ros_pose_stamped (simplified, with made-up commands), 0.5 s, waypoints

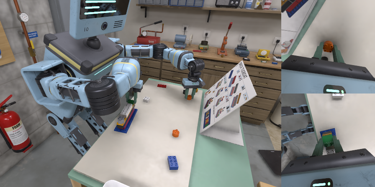R 345 -24 82, 1 0 -100, 99 11 1, 31. L 629 238 29, -1 0 -100, -89 -46 1, 30. Base. Camera 648 -690 571, -30 80 -52, 93 37 3
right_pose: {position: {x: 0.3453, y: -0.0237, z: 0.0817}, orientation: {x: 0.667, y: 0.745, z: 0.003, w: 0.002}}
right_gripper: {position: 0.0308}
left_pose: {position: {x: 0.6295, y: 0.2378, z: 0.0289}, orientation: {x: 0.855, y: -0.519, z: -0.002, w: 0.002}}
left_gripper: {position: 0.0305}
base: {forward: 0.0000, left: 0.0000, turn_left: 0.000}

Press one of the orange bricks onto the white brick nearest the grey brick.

right_pose: {position: {x: 0.3455, y: -0.0237, z: 0.0632}, orientation: {x: 0.668, y: 0.744, z: 0.002, w: 0.003}}
right_gripper: {position: 0.0000}
left_pose: {position: {x: 0.6298, y: 0.2373, z: 0.0288}, orientation: {x: 0.855, y: -0.519, z: -0.002, w: 0.002}}
left_gripper: {position: 0.0003}
base: {forward: 0.0000, left: -0.0002, turn_left: 0.000}
